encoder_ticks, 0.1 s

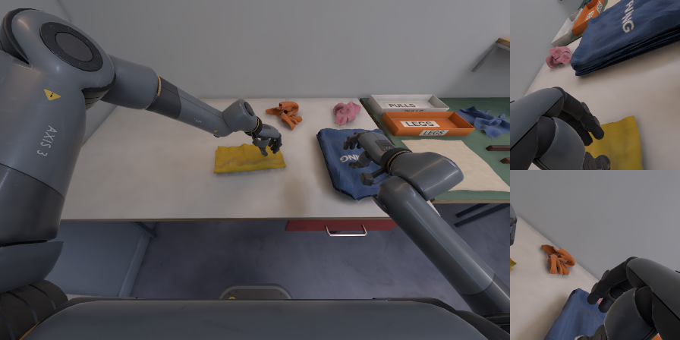R joints -18 52 1 143 17 -55 39, 497 -298 965, 43 2 -90, 90 5 43, 40, tips 17 18 124, 26 75 125, 6 75 124, -15 75 121. L joints 109 33 -134 85 7 10 113, 604 -55 871, 0 -2 -100, -54 84 -1, 22, tips 17 -30 122, 25 -67 124, 6 -70 124, -15 -72 121. Torso joints 610. Base. Head 0 52. Camera 126 0 1359, 62 0 -78, 0 -100 0
1839,2642,2061,3678,2242,1424,2497,40,17,18,124,26,75,125,6,75,124,-15,75,121,3286,2424,524,3013,2132,2167,3337,22,17,-30,122,25,-67,124,6,-70,124,-15,-72,121,610,0,0,2048,2049,2635

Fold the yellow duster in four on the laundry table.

1840,2642,2061,3678,2242,1424,2497,40,17,18,123,26,74,125,6,75,125,-15,75,121,3330,2387,495,3051,2174,2090,3416,34,17,-22,123,26,-72,124,6,-72,124,-15,-72,121,610,0,0,2048,2051,2635
